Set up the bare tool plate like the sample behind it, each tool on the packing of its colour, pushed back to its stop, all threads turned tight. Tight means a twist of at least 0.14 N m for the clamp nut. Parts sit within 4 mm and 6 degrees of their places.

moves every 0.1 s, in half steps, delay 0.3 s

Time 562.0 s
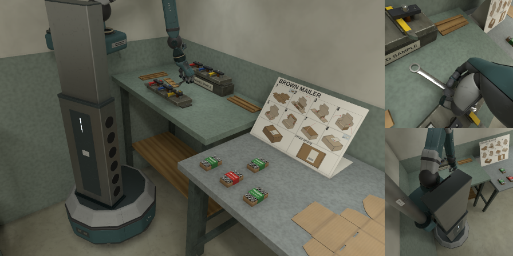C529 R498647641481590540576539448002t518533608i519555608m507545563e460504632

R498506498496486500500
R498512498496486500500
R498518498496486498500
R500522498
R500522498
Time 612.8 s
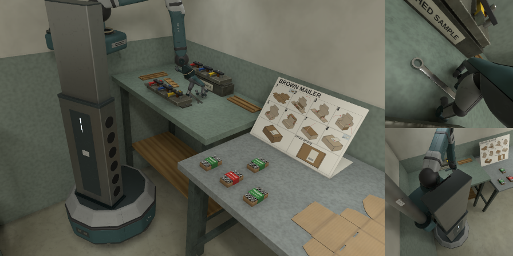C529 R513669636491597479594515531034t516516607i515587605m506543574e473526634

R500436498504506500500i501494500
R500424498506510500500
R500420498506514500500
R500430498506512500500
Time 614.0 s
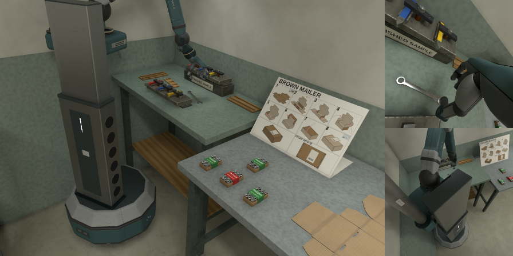C529 R514641636489599487597514519029t516516607i516578607m506543574e460503633

hold
hold
hold
hold
hold
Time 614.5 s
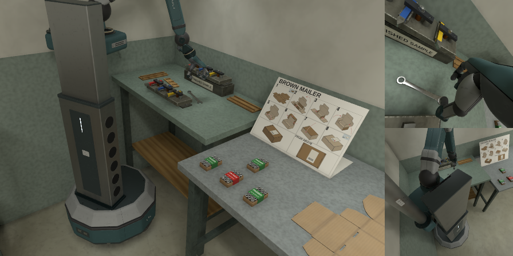C529 R513641636489599487597514519029t516516607i516578607m506543574e460503632

hold
hold
hold
hold
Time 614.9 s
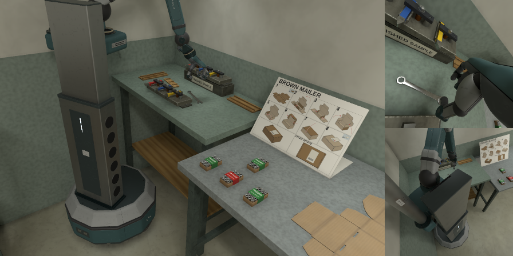C529 R513641636489599487597514519029t516516607i516578607m506543574e460503632

hold
hold
hold
hold
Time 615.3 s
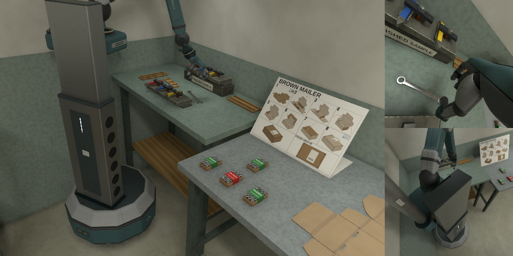C529 R513641636489599487597514519029t516516607i516578607m506543574e460503632

done
